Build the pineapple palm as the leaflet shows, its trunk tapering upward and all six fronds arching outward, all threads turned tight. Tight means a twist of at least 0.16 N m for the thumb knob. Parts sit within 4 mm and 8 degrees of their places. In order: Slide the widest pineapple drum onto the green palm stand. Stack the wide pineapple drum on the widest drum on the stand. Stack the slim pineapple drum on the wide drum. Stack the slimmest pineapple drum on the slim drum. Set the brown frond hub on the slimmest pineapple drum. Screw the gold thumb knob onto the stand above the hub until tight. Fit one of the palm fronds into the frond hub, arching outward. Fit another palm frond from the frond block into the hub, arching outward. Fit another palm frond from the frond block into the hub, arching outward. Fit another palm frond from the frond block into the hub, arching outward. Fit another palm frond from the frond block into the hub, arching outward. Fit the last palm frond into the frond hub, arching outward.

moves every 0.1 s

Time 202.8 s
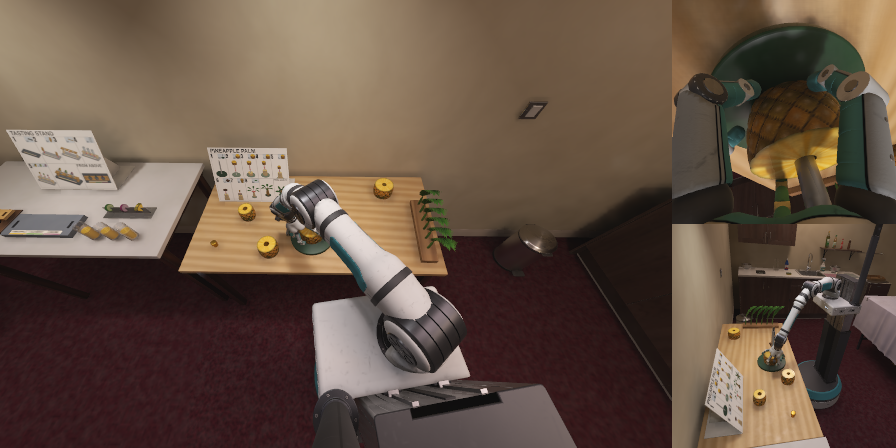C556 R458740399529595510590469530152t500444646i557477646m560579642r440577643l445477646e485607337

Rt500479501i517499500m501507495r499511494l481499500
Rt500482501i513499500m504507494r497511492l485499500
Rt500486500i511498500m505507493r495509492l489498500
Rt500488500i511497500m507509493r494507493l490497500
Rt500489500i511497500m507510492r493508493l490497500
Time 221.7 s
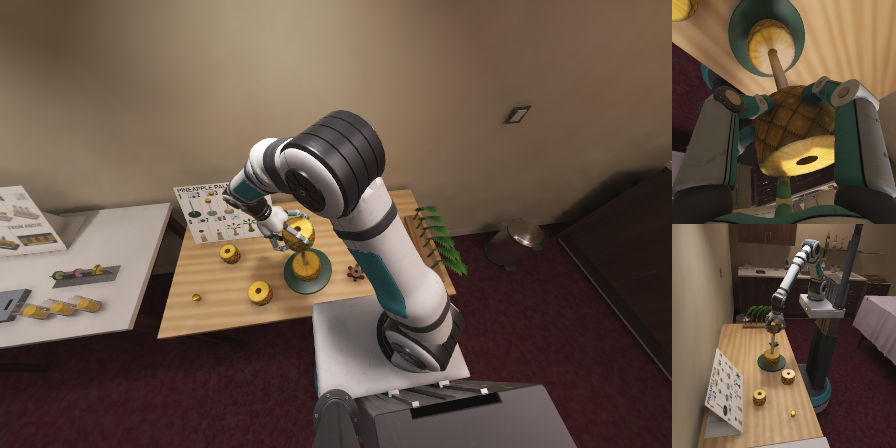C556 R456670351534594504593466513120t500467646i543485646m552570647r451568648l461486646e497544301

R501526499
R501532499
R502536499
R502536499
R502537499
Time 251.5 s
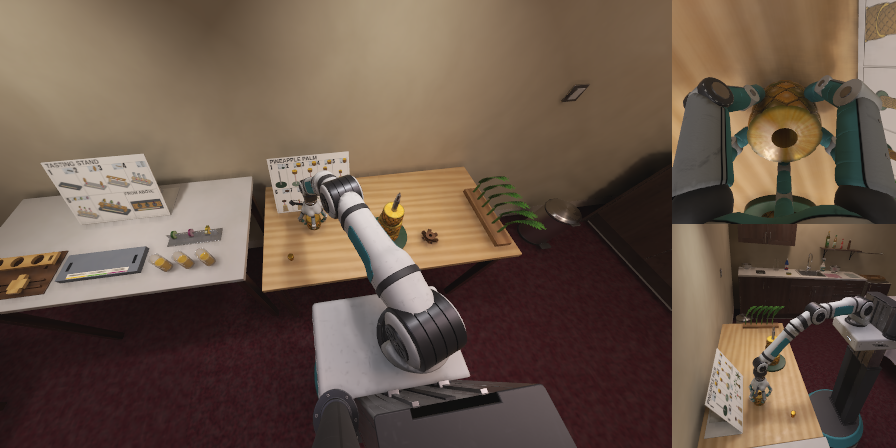C557 R468741419500600500589500546074t500454646i545486646m527536646r474536647l457486646e502613348

R501475499
R501467500
R501464499499499500500
R501462499
R503462500500498500500m486479492
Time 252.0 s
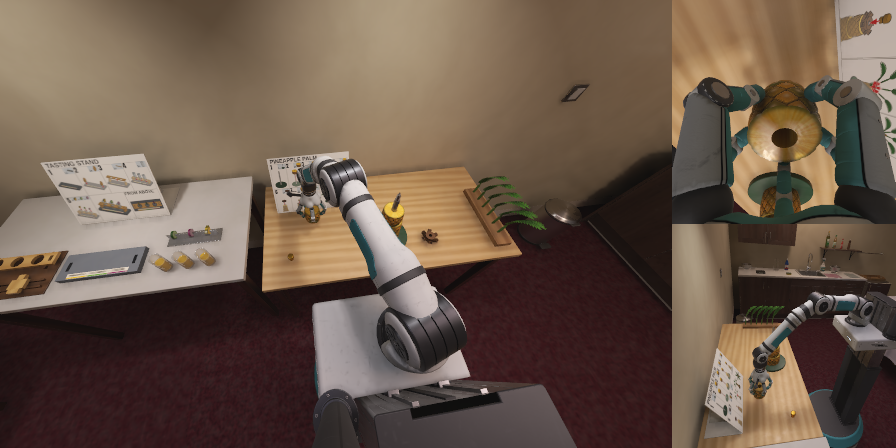C557 R467723419500600500588500547074t500454646i545486646m527536646r474536647l457486646e503598347

R508460500499493500500
R515457501498488499500
R524455504498483499500
R532454506497480500500
R537456507498480500500
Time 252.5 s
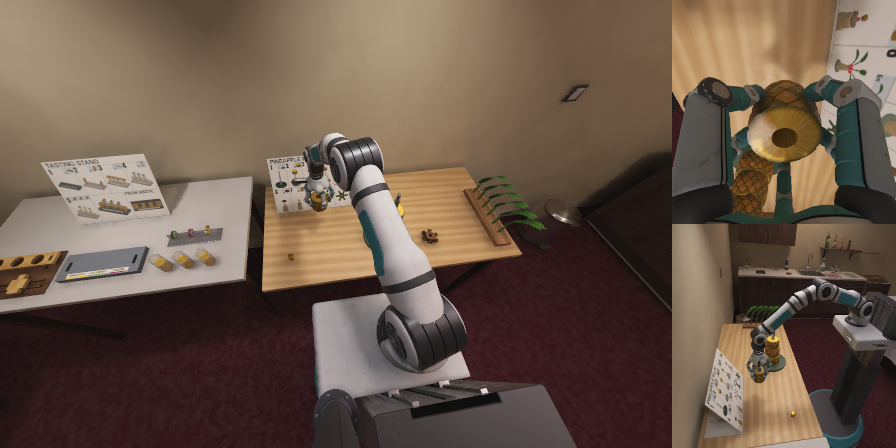C557 R479700421501600497571502570074t500454646i545486646m527536646r474536647l457486646e509582344

R540458506498480500500
R542459504498479501500
R543460503499480501500
R544462501499481501500
R544463498499480501500
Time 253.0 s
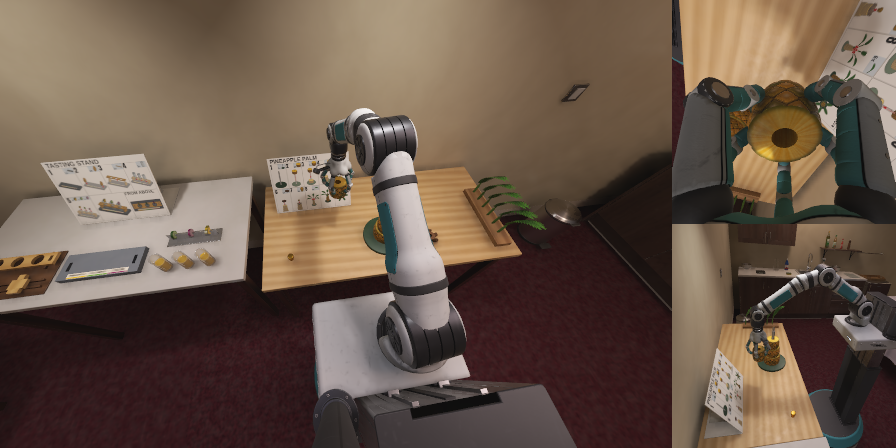C557 R502679424500600495539504592074t500454646i545486646m527536646r474536647l457486646e522567340

R545463496499480501500
R546464495500481501500
R546466492500481501500
R546467489500481501500
R547467487500482501500
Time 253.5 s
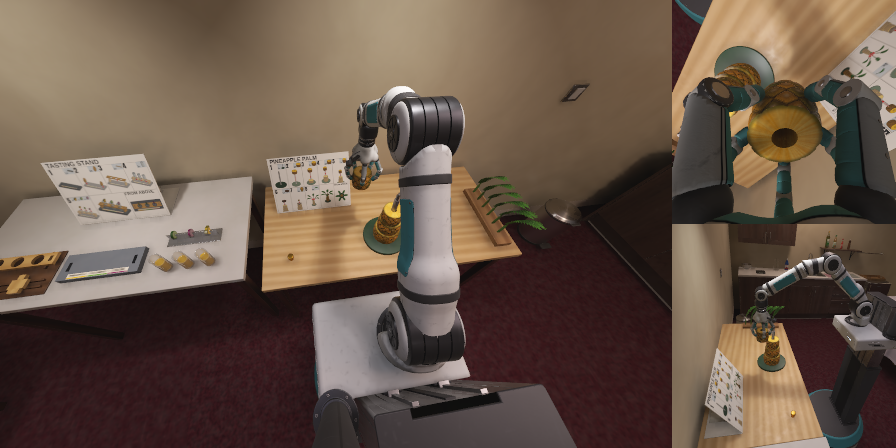C557 R527660420500600496503504600074t500454646i545486646m527536646r474536647l457486646e534553332

R547468485500482501500
R547471483500482501500
R546472480500483500500
R546474477501484500500
R545479475502486500500m487479491r515480491l523509492
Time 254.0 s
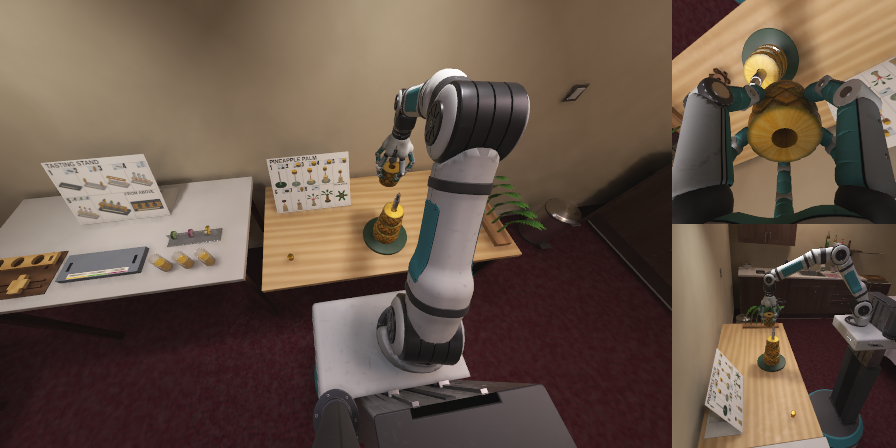C557 R552646410499600497471502596074t500454646i545486646m527536646r474536647l457486646e543542320

R538490476502493500500
R529502481502499500500
R516511489501502499500
R506513495500502499500
R501507498
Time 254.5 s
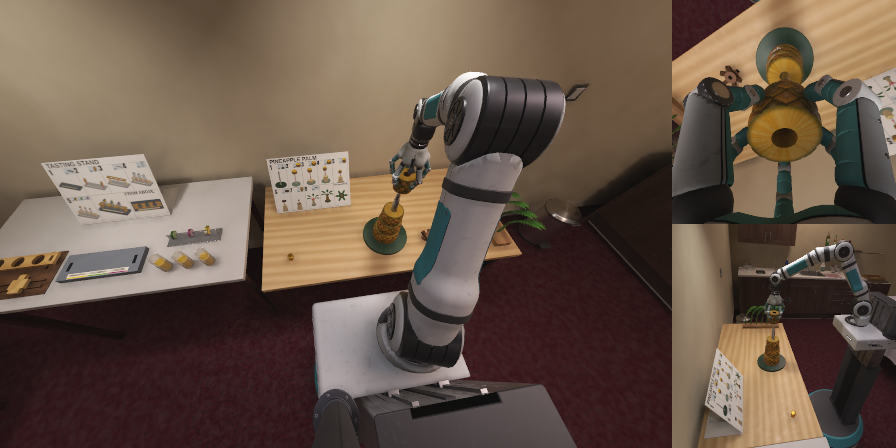C557 R563649403500600499469500595074t500454646i545485646m527536646r474536646l457486646e548539314

R500501498500501500500
hold
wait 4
R500499499
hold
Ri474510492m486479492r514480492l523507492
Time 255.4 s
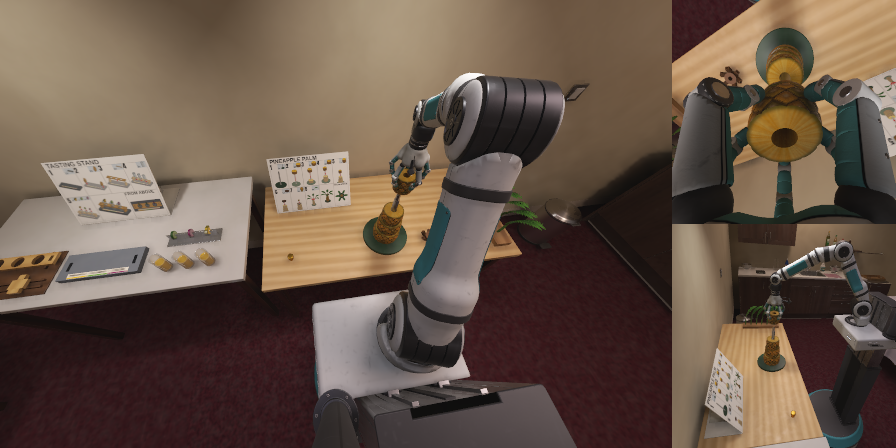C557 R563650403500600500470500595074t500454646i545485646m527536646r475536646l457486646e548539314

hold
hold
R499507498501500500500
R498516497
R498521498
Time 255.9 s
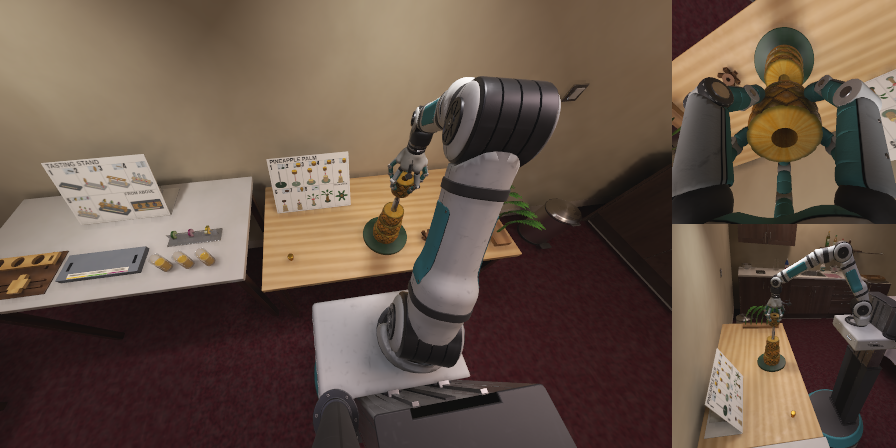C556 R562655403500600500470500595074t500454646i545485646m527536646r474536646l457486646e548540316

R499522499
R500522498
R500522498
R501522499
R501523499
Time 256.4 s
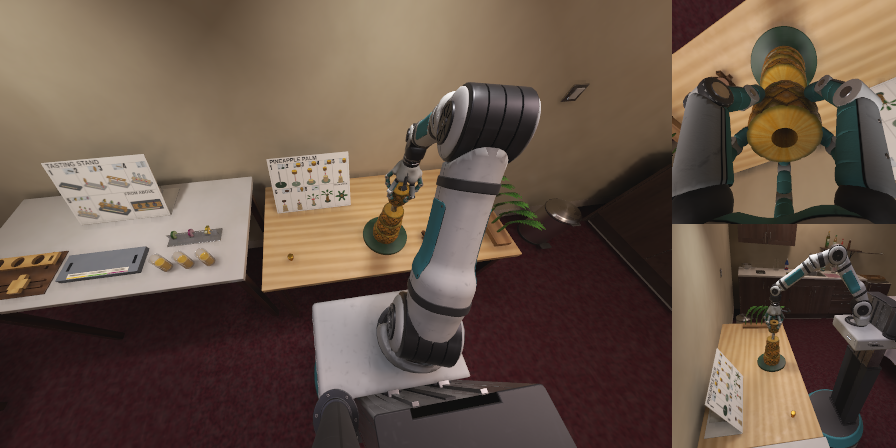C557 R562668403500600500470500595074t500454646i545485646m527536646r474536646l457486646e549544321

R500527499
R500530499
R500525499
R501517498
R500512498
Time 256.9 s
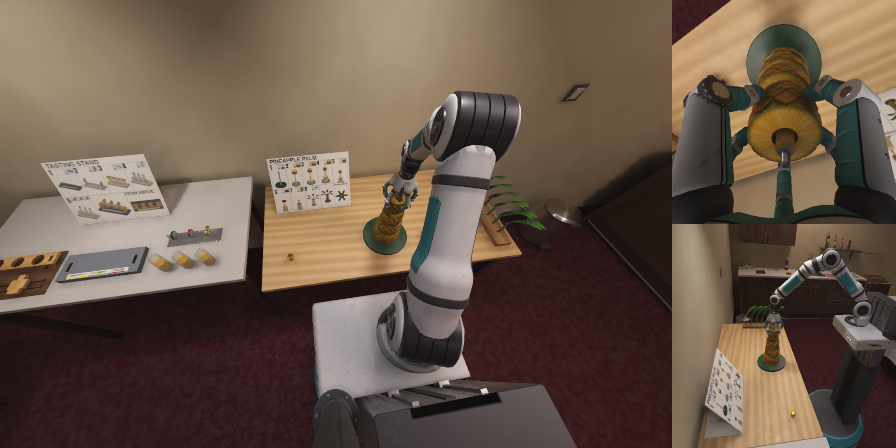C557 R562682403500600500470500595074t500454646i545485646m527536646r474536646l457486646e550550328

R500510498
R500506499
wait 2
Rt501513497i480508495m489484495r510485495l517506495
R501498499t500505499i493503499m496494499r504495499l506502499
Rt500499500i500499500m501500500r501500500l499500500
R500498499r500500499
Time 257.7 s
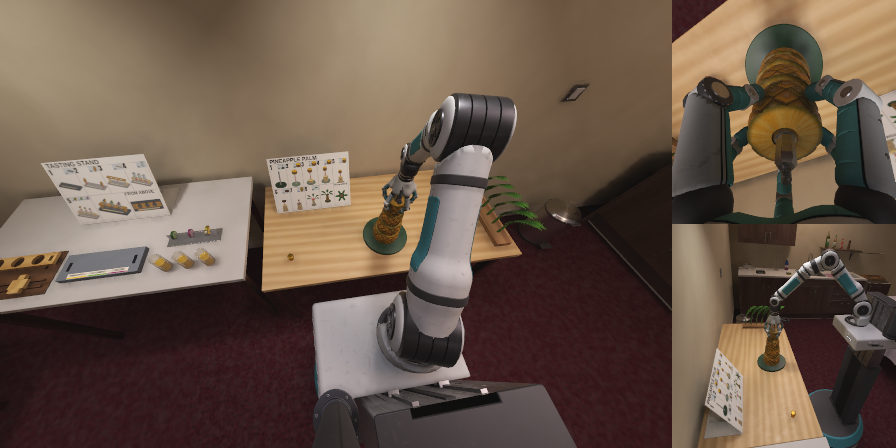C557 R562684403500600500470500595078t500452647i547485647m528538647r473538647l456485647e550551330

Ri501500500m500500499r500500499
Rt500500499l500500499
Rt500498500i502500500m501501500r499502500l498499500
Rt500494500i506498500m504505500r495506500l493498500
Rt500490500i510497500m506510500r492510500l489497500
Rt500489500i511496500m507511500r492510500l489497500
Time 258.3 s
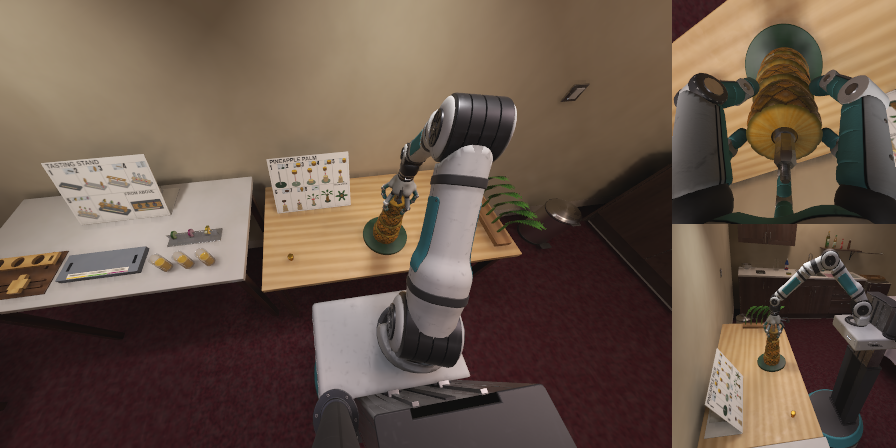C556 R562684403500600500470500595096t500443647i554483647m533545647r467545646l447483646e550551330

Rt500489500i511496500m506510500r493509500l489497500
Rt500490500i510496500m506509500r494508500l490497500
Rt500494500i506498500m504506500
Ri502499500
R501498499l498499500
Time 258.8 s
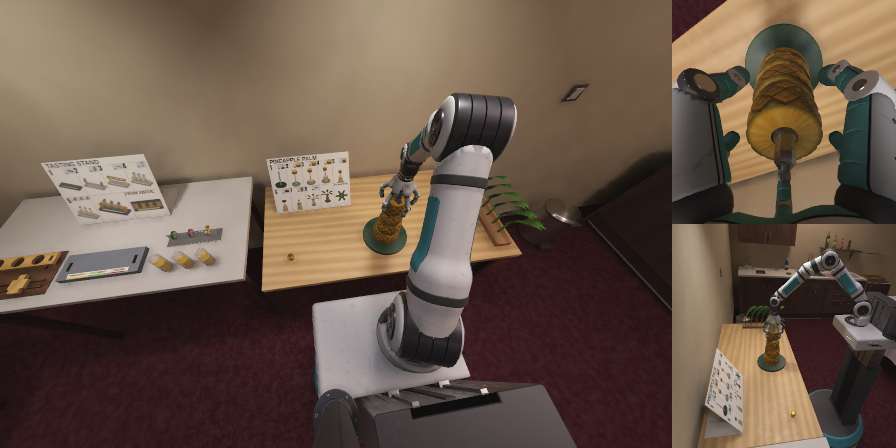C557 R562684403500600500470500595119t500433647i565479647m540555647r461554646l436479646e550551330

R501491499
R500481499
R500474498
R500471498
R500470499
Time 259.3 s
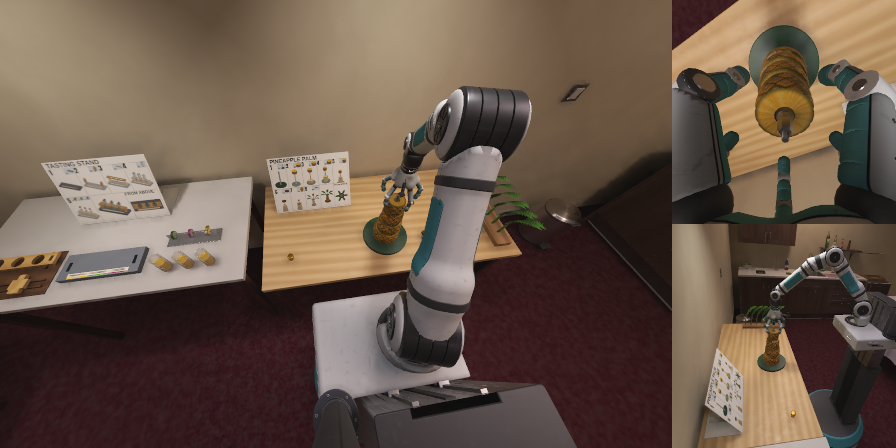C556 R562673403500600501470499595119t500432647i565479647m540555647r460554646l436479647e549546325

R500470500
R501474500
R501480499
R500488499
R500495499
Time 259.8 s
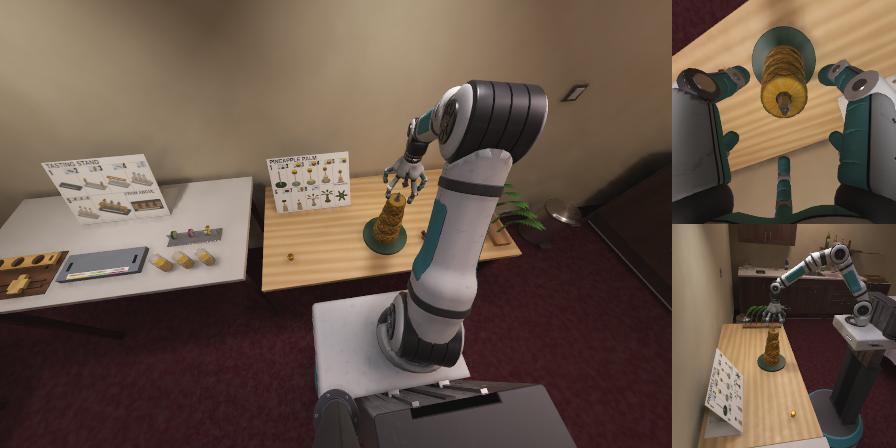C556 R562662403500600500470500595119t500432647i565479647m540555647r460554646l436479647e548542319

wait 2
Rt500499500i501500500r499501500l498499500
Rt500494501i512496499m503504501r497505501l488496500
Rt500487501i528491495m508510501r492511501l473491496
Rt500483501i538488488m511515500r491513501l462488488
Rt500485499i534489484m510513499r491513499l466489484
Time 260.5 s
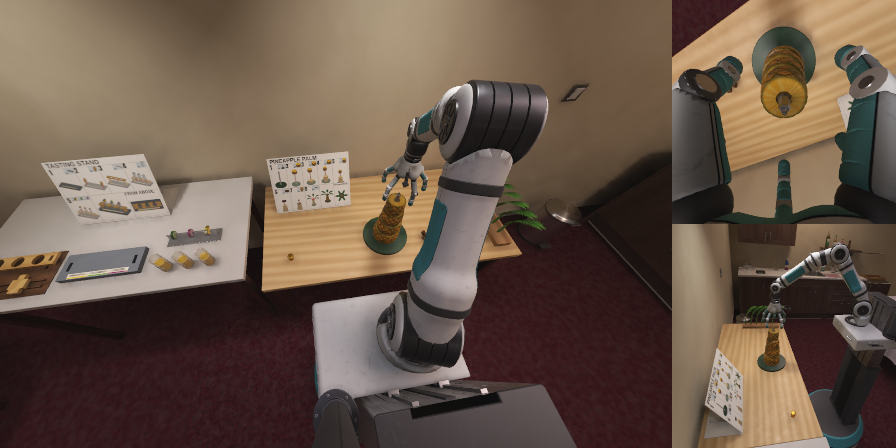C556 R562662403500600500470500595144t500420648i590471643m547565648r453565648l411471644e548542319

Rt500490499i520494488r494508499l480494488
Rt500495499l491497493
Ri504499497l496499497
Rl497499498
R503496500t500504500i503499498m498498500r502497500l497499498
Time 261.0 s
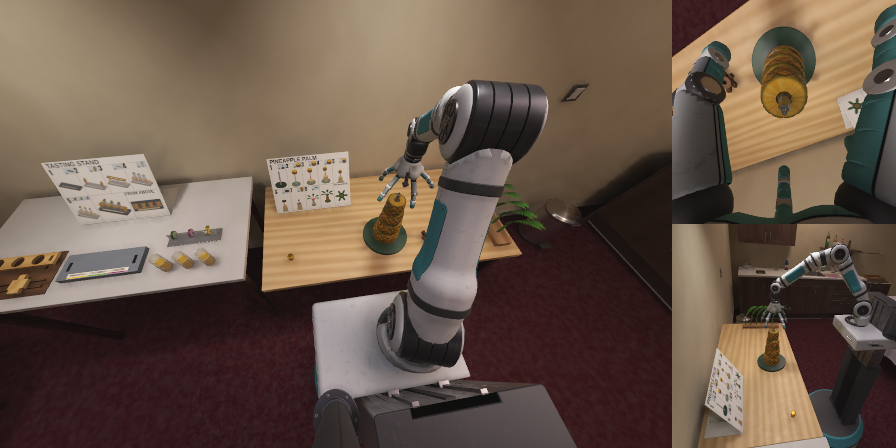C556 R562662403500600500470500595158t500409647i611464631m553573646r447573647l389464630e548542319

R511490502500499500500t500508500m496495500r504494500
R521484504500497500500t500510500m494493500r505492500
R534481505500495500500t500511500m494492500r506492500
R543486504499493501500t500509500m494492500r506492500
R548501501498490501500t500507500m494491500r506492500
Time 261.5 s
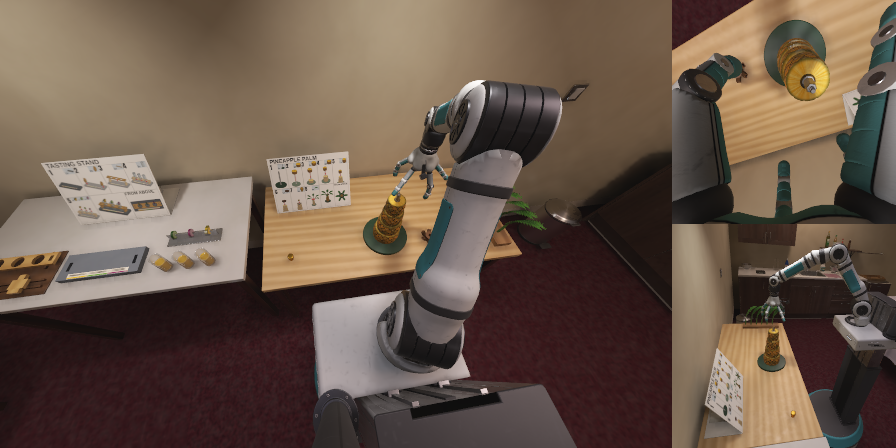C556 R575655405499600500463500593137t500424647i613464629m545562647r455562647l387463629e553543319

R548517499498488501500t500505500m493491500r506491500
R543531497499488501500t500505500m494491500r506492500
R536539496499489501500t500506500m497497500r503497500
R530544495500489501500t500507500m498497500r503497500
R526546494501490500500t500498500r501498500
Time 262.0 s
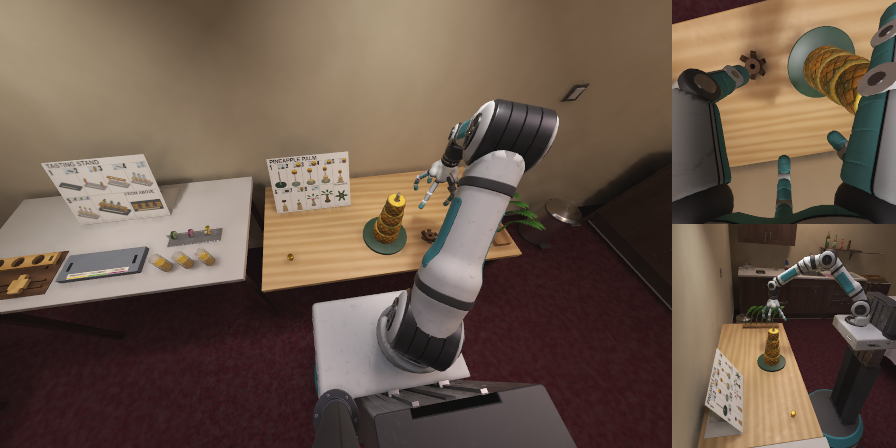C557 R597673404496600496443501582115t500433647i613464629m538553647r462553647l387463629e565554328

R524547493501491500500t500503500i498500501m495493500r505493500l502501502
R522548493501492499500t500499500i500500499m499499500r500499500l500500499
R521549494501492499500t500504500i501500499l500500499
R520549494502492499500t500503500
R520549493502493498500
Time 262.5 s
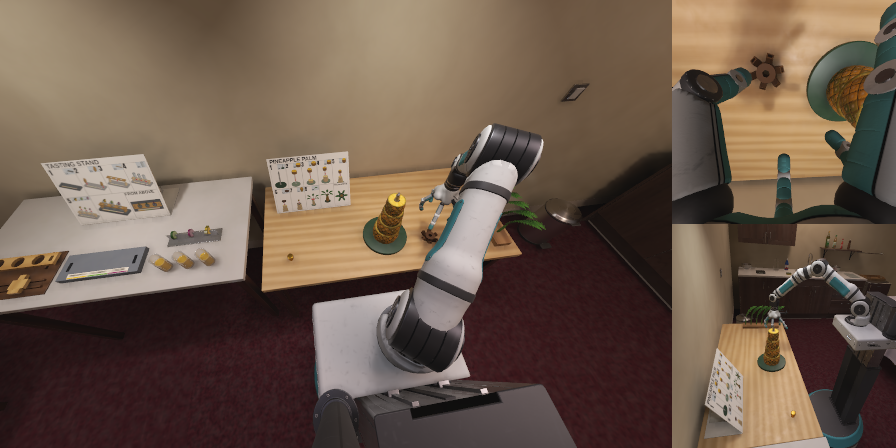C557 R610700401497600497430500571110t500435647i613464629m536550647r463551647l388464629e576570336

R518547494503494498500l500500501
R515544496503495498500
R511539497502496498500l500500501
R506535498
R501530498
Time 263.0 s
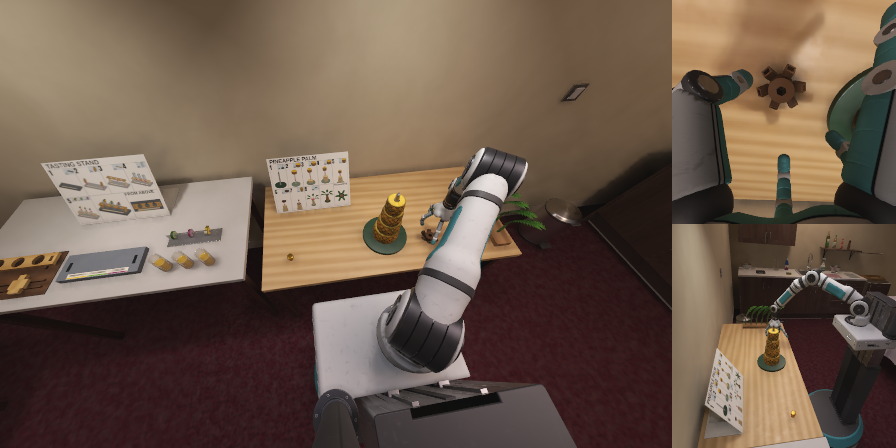C557 R617724400499600500424500565110t500437647i613464629m537551647r463551647l388464630e582586340

R499522498l499500499
R499514499
hold
R499500499l498499498
hold
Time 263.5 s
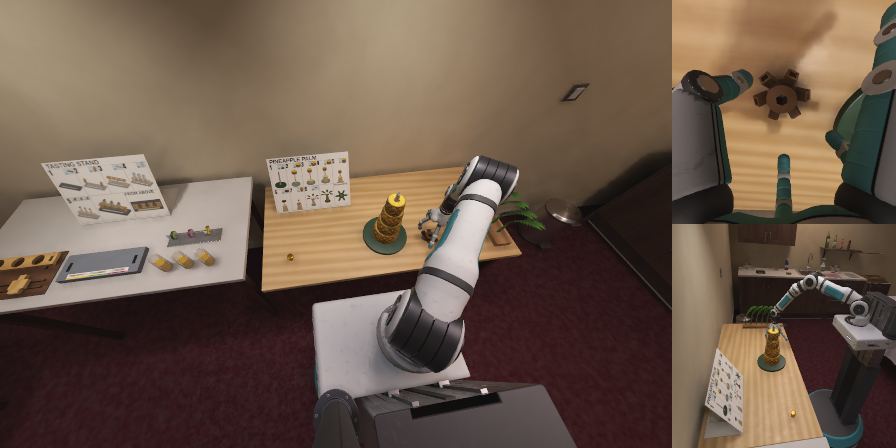C557 R617731400500600500424500565110t500437647i613464629m537551647r463551647l388464631e583592342

hold
Rl500500499
hold
hold
R499498499
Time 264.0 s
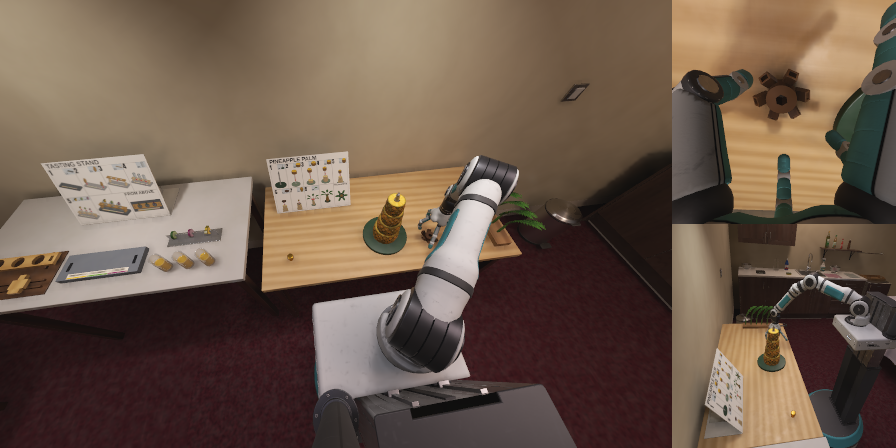C557 R617731400500600500424500565110t500437647i613464629m537551647r463551647l391465633e583592342

Rl498499498
Rl498499498
hold
R499500499l496499496
R500507499
R502516498
R502522498500499500500
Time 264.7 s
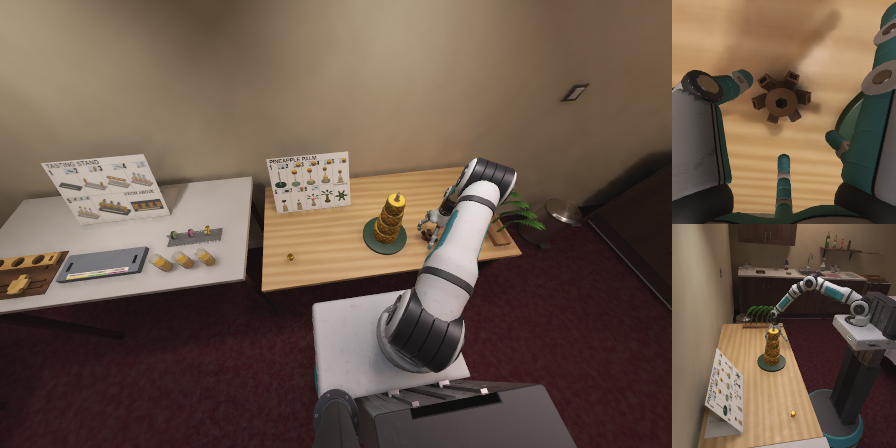C557 R618735399500600500424500565110t500437647i613464629m537551647r463551647l391465633e584595342

R502522499
R501519499
R500517499501500499500
R499516499
R499514499
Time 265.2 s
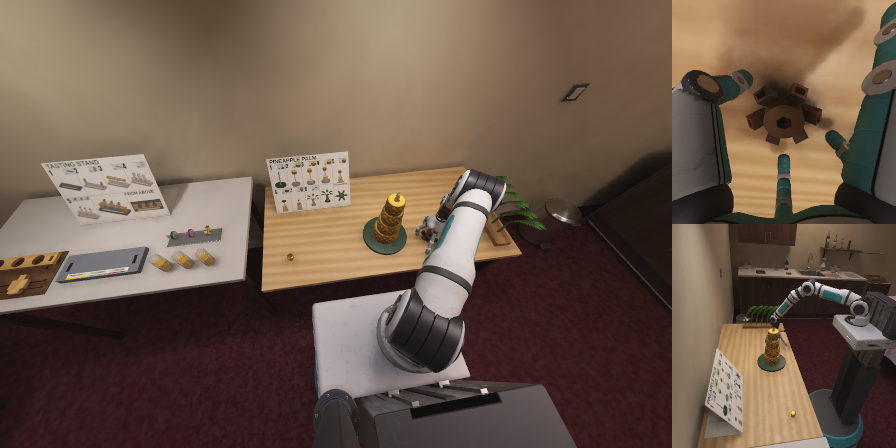C557 R618746399500600500424500565110t500437647i613464629m537551647r463551647l392465633e585604344

R499509499
hold
hold
Rm500499500r501500500
Rt500504500m498496500r503497500
Rt500507500m496494500r505494500
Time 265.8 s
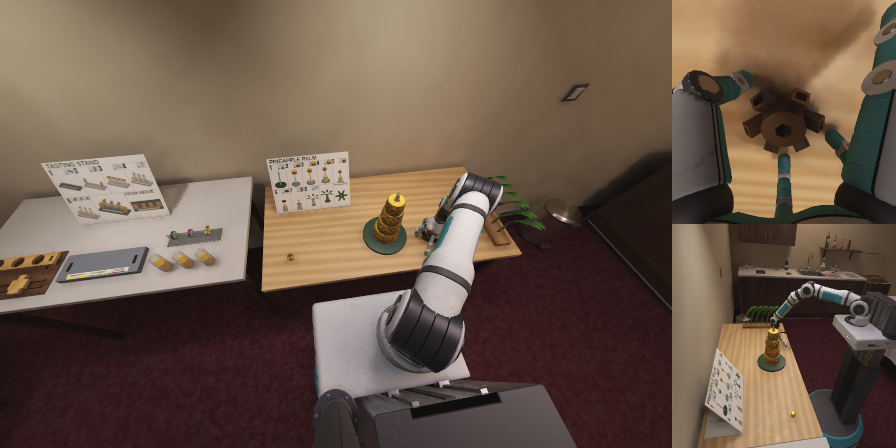C557 R618749399500600500424500565106t500439647i613464629m536549647r464550647l392465633e585607344

Rt500510500m494492500r506491500
Rt500510500m493491500r506491500
Rt500511500m493490500r507490500
Rt500511500m493490500r507490500
Rt500511500m493490500r507490500
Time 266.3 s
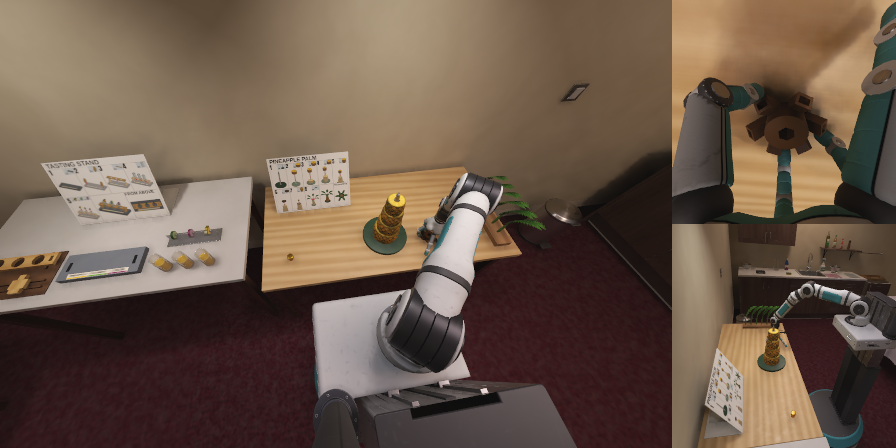C557 R618749399500600500424500565076t500453647i613464629m526537647r474537647l392465633e585607344

Rt500501500m493490500r507490500
Rt500500499m493489499r507489499
Rm492488499r507488499
Rm492488499r507488499
Rt500502499m493488499r507488499
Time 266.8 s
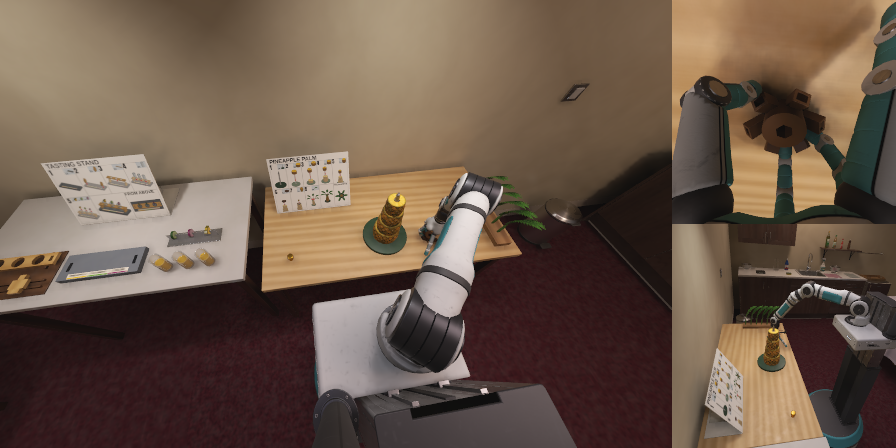C557 R618749399500600500424500565060t500448647i613464629m517526648r483527648l392465633e585607344

Rt500502499m493487499r507487499
Rt500501499m500497498r506489499
Rt500510499i498500501m497495497r502495497
Rt500518496i494502505m494492494r505493494l499500499
Rt500524495i494502505m491488493r507489492l502501502
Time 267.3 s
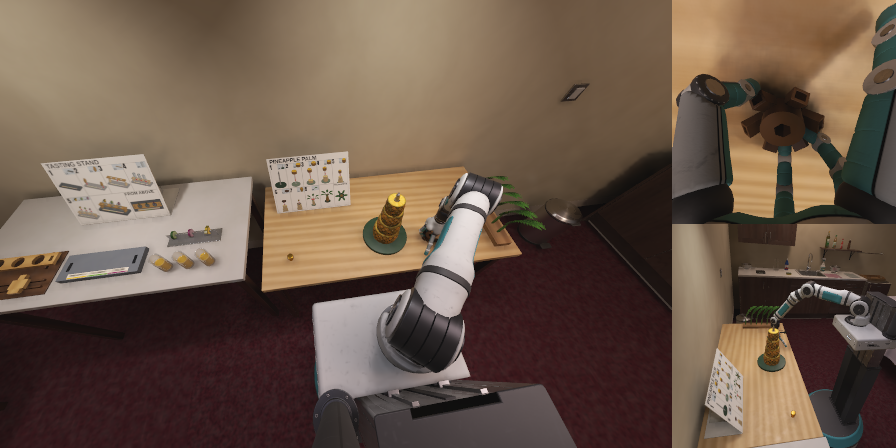C557 R618749399500600500424500565056t500448647i610464632m515524647r485523648l392465634e585607344

Ri494502505m492486493r508487492l505501504
Rt500520496i494502505l505501504
Ri494502505m492485492r508486492l505501503
Rt500519496i494502504l504501503
Ri494502504l503501502
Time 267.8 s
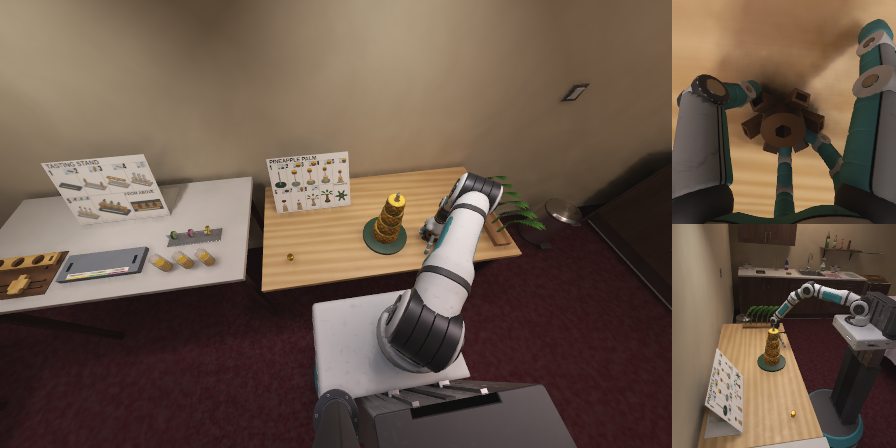C557 R618749399500600500424500565055t500449646i601467639m515524647r485523647l399467639e585607344

R500498499i493502504r508486493l504502503
R500490499i493502504l502501501
R499480499i493502504m493485493l502501501
R499471499i494502503l501500501
R498467498499501501500i495502503l503501502
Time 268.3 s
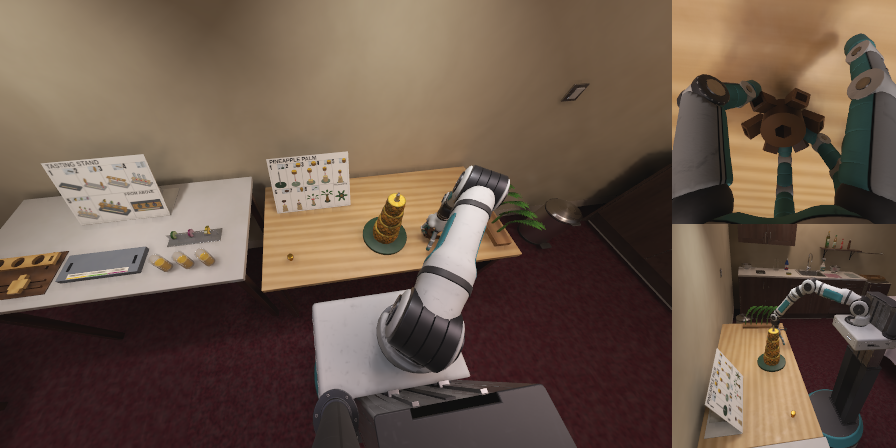C557 R618740399500600500424500565055t500449646i591470644m515524647r485523647l402468641e584600343

R495461497497505502500
R492455495495509502500l500500499
R489449494494512503500i499500500l500500499
R487446493494514503500l501500500
R486445494494515502500l505502502
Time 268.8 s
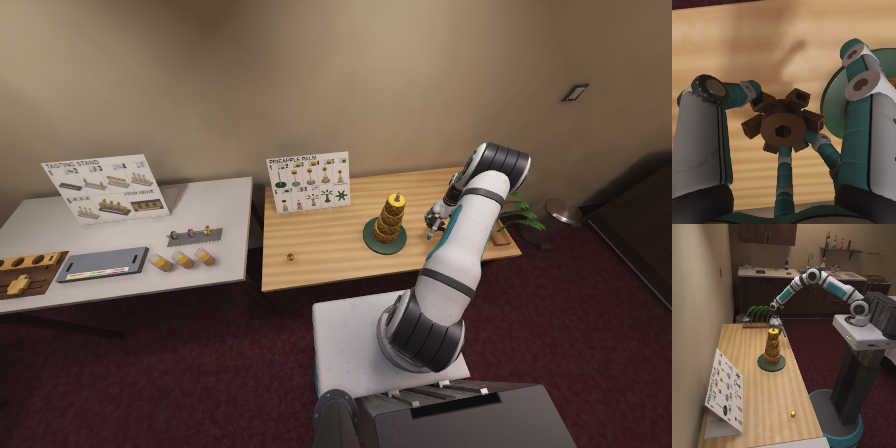C557 R613714396495600492439503579055t500449646i589471645m515524647r485523647l405469642e580581339

R484445495494515501500
R482446497495516501500l505502502
R481446498496516500500
R480447500497517499500
R478447502498518498500
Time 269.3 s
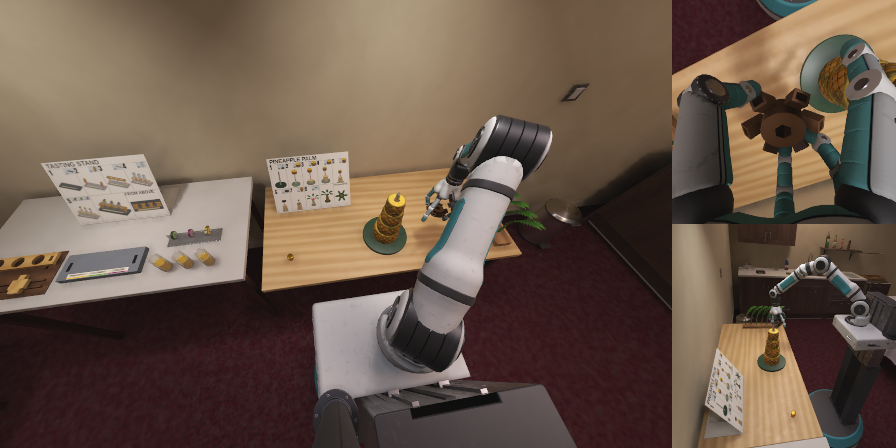C557 R603685396493599487466509594055t500449646i589471645m515524647r485523647l410471644e572562332

R475449505500518498500
R473451507501518497500
R470453510503520496500
R467456513505521496500
R463461515506521497500
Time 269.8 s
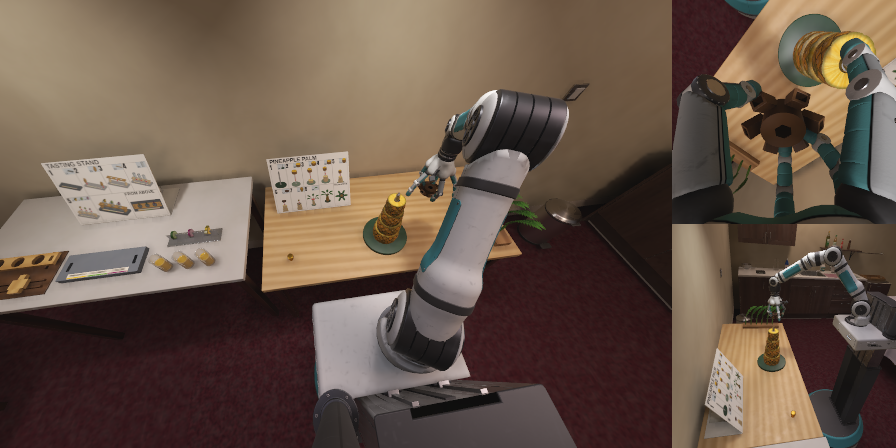C556 R587659402496600496504505600055t500449646i589471645m515524647r485523647l411471644e560547322

R459468516507522497500
R454480511506522498500
R451492504504522499500
R460505496500517499500
R474516490497511500500
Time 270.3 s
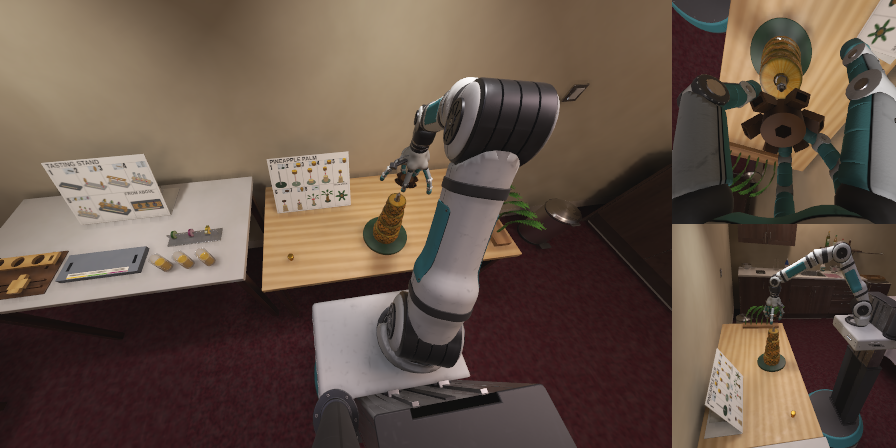C556 R564654405501600502540498592055t500449646i589471645m515524647r485523647l411471644e549540317

R488519491
R496517495499502501500
R499510497
R500503499500500500500
R501499499
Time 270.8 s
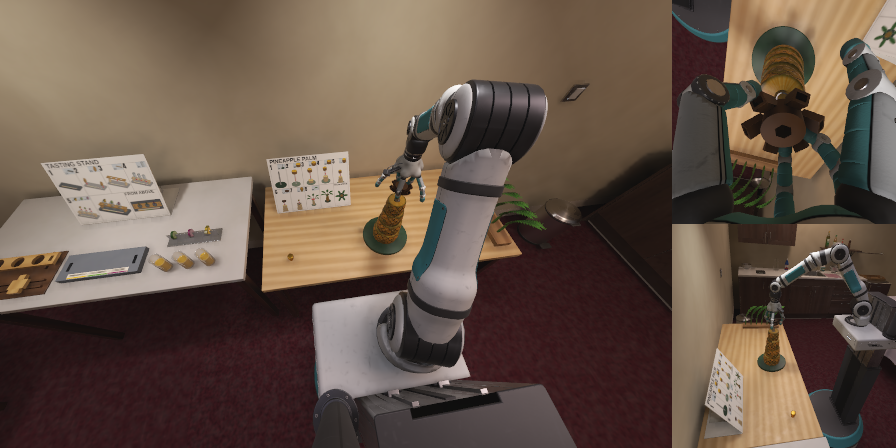C557 R561661403500600500543500590055t500449646i589471645m515524647r485523647l411471644e548542319

hold
Rm494484493r507485493
hold
hold
R501499499
hold
R501499499
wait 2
R500504498501499500500
R500509497502499500500
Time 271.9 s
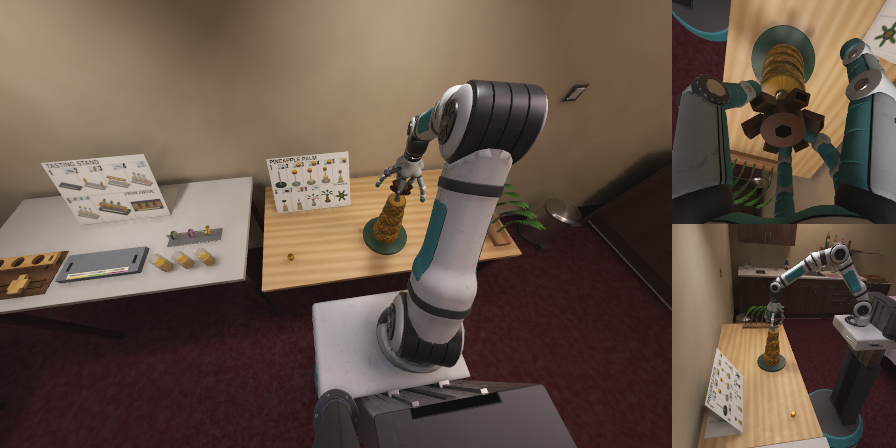C556 R562662403500600501542499591055t500448646i589471645m515523647r485523647l411471644e548542319

R500511498502500500500
R500510499
R500510498
R500510499
R500510499
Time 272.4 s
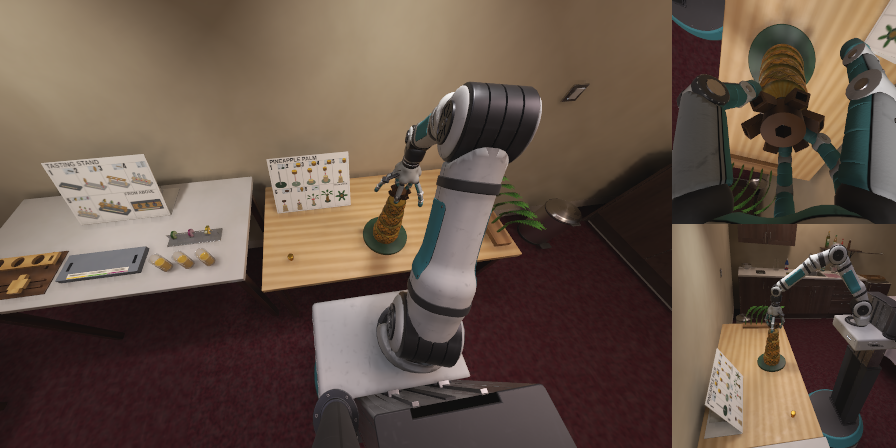C556 R562668403500600502542498591055t500449646i589471645m515523647r485523647l411471644e548544321

R500511499
R500512498
R500511498
R500506499
R500502499
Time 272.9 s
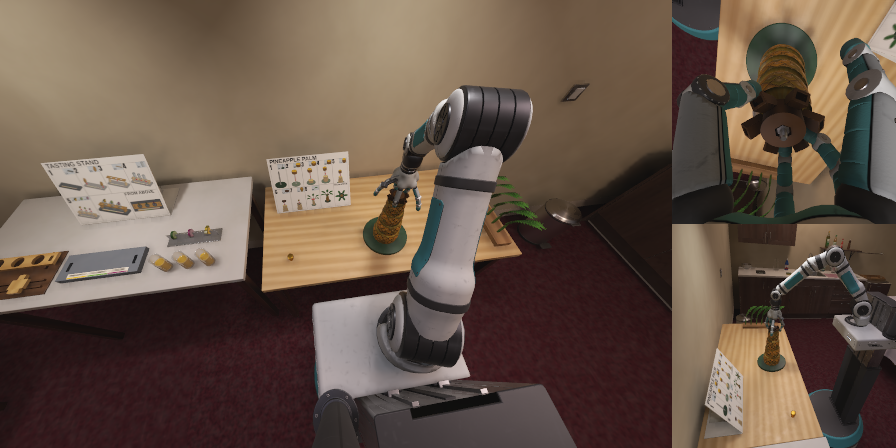C557 R561674403500600502542498591055t500449646i589471645m515523647r485523647l411471644e549546324

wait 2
Rt500514497m495488495r505489495
Rt500505499m498496498r502496498
Rt500499500m501500500r500501500
Rm501500500
Rm501500500r499500500
Rt500499500m501500500r499500500
Rt500497500i503499499m503502500r497502500l497499499
Rt500493500i510497495m507507499r493507499l490497495
Rt500491500i513496492m512513499r488514499l487496493
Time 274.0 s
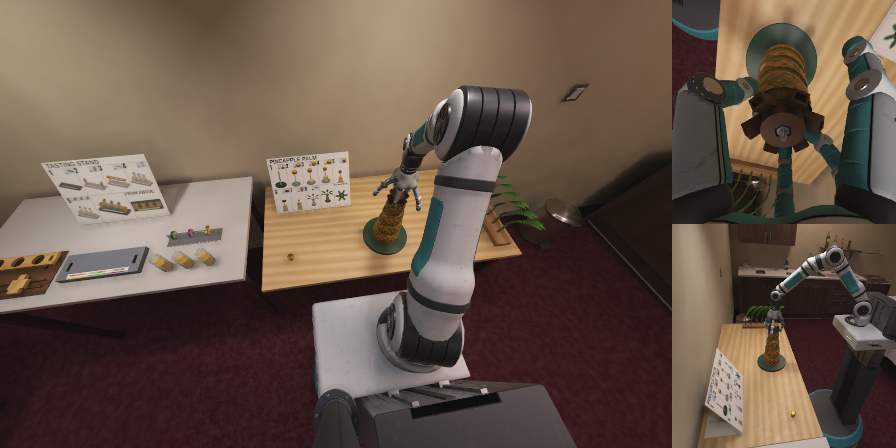C557 R561674403500600502542498591065t500443647i592470644m518527647r482527647l407470643e549546324

Rt500490500i513496492m515517498r486517499l487496492
Rt500490500i512496491m513517499r488516500l488496491
Rt500490500i509497493m510513500r490513500l490496492
Rt500491500i508497494m506509500r493509500l493497494
Rt500495500l496498496
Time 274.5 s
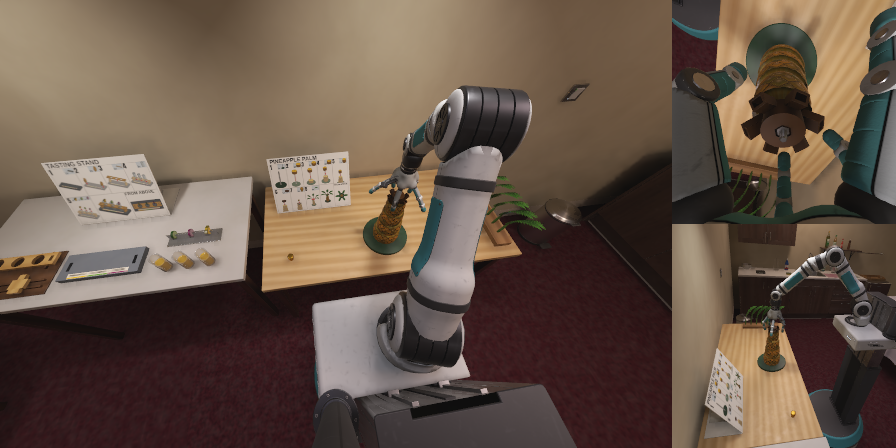C556 R561674403500600502542498591112t500428647i609464632m535548646r465548647l390464631e549546324

Rt500499500i503499497m502503500
Rt500502500i501500499
Rl499500499
Rt500503500
Rt500503500
R501497498t500503500
R501488498t500503500
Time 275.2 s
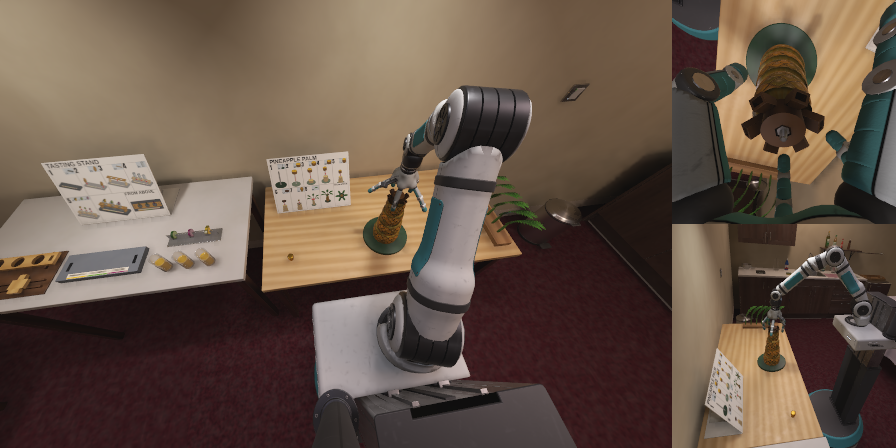C557 R562674403500600502542498591114t500430647i613463629m537551646r463551647l388463629e549546324

R500477499t500503500
R500470499t500503500
R500469499t500503500
R501472499t500503500
R501478499t500503500
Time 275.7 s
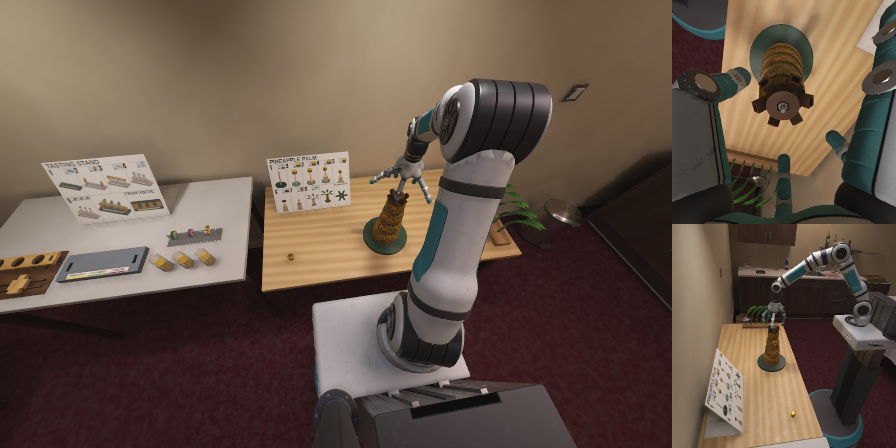C556 R562660403500600503542497591111t500434647i613463629m537551646r463551647l388463629e548541317

R501488499t500503500
hold
Rt500501500
hold
R500499499
Rt500496501i496501503m502503501r497504501l503501503
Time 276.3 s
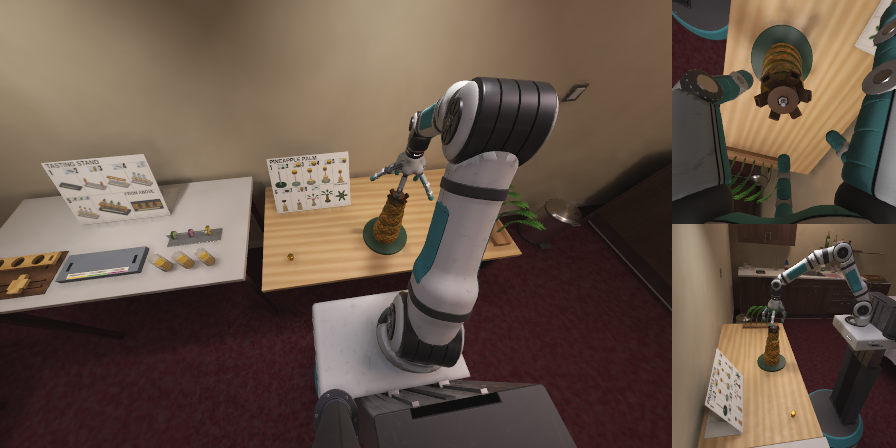C556 R562657403500600502542498591110t500437647i613464629m537551646r463551647l388463629e548540316

Rt500487502i488504510m507510502r492511502l512504510
Rt500480501i479507514m512517501r488517501l521507515
Rt500481500i477507514m513518499r487518499l523508514
Rt500486498l517506509
Rl509503504
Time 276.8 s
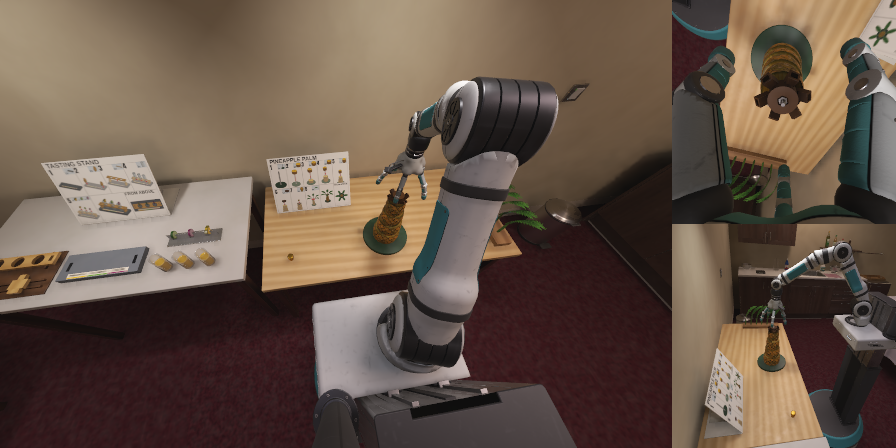C556 R562657403500600502542498591158t500412647i588471646m552572647r447572647l412472646e547540316

hold
hold
R490494498498494499500t500505500i498501500m499499500r501498500l503501500
R477489498495488498500t500508500i494502500m497496500r503496500l506502500
R462486497493483497500t500511500i492503500m495493500r505493500l508502500
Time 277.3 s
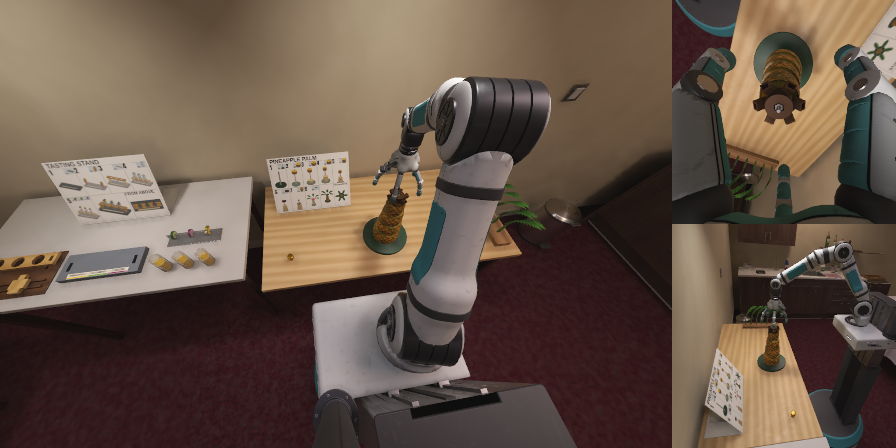C556 R555654403502600498531501595154t500417647i582473647m550570647r449570647l419474647e545540316

R451487497492478497500t500510500i491503500m494492500r506492500l509503500
R445491497493475497500t500507500i490503500m494492500r506492500l510503500
R443497496494474498500t500505500i490503500m494492500r506492500l510503500
R443502495496474499500t500504500i490504500m494491500r506491500l510503500
R444506494497474501500t500505500i490504500m494491500r506491500l511503500
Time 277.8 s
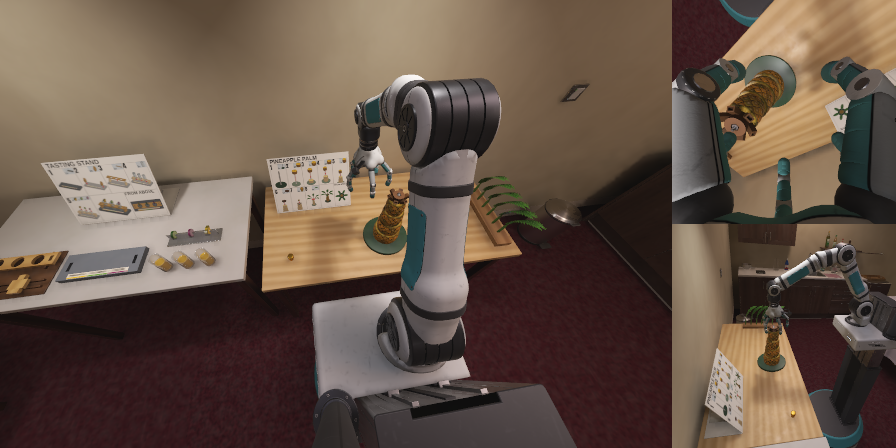C556 R524652400511599490483511598125t500428647i567478647m541556647r459557647l434478647e533541318

R444511492497475502500t500506500i489504500m494491500r506491500l511504500
R445514491497476502500t500507500i489503500m493491500r507491500l511504500
R447517490498476502500t500507500i489503500m493491500r507491500l511504500
R448519488498476503500t500508500i489503500m493491500r507491500l511504500
R449521486499477503500t500508500i489504500m493491500r507491500l511504500
